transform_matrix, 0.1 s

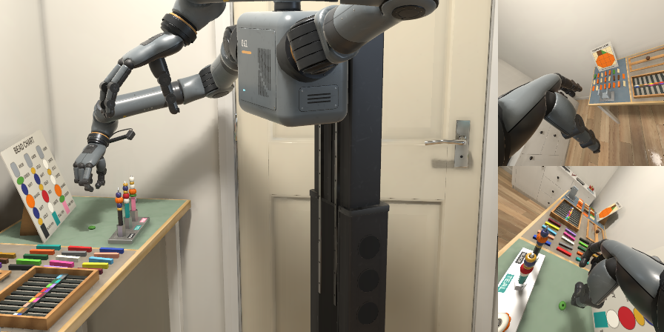R 448 -485 129, 3 6 -100, 70 71 7, 17, tips 17 23 108, 26 70 109, 6 44 75, -13 40 67. L 464 274 471, 6 -1 -100, -100 0 -6, 96, tips 17 13 122, 29 -106 123, 6 -107 125, -18 -107 121. Base. Camera 722 1416 639, -36 -90 -23, -93 38 -2
right matrix: -0.714 0.699 0.034 0.448 0.700 0.712 0.063 -0.485 0.020 0.069 -0.997 0.129; gripper: 0.017; thumb: 0.017 0.023 0.108; index: 0.026 0.070 0.109; middle: 0.006 0.044 0.075; ring: -0.013 0.040 0.067
left matrix: -0.002 -0.998 0.061 0.464 -1.000 0.002 -0.012 0.274 0.012 -0.061 -0.998 0.471; gripper: 0.096; thumb: 0.017 0.013 0.122; index: 0.029 -0.106 0.123; middle: 0.006 -0.107 0.125; ring: -0.018 -0.107 0.121
base: 0.000 0.000 0.000

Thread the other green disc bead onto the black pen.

right matrix: -0.786 0.617 0.030 0.457 0.618 0.784 0.058 -0.506 0.012 0.064 -0.998 0.091; middle: 0.006 0.044 0.074; ring: -0.013 0.040 0.066
left matrix: -0.002 -0.998 0.060 0.464 -1.000 0.002 -0.013 0.274 0.013 -0.060 -0.998 0.470
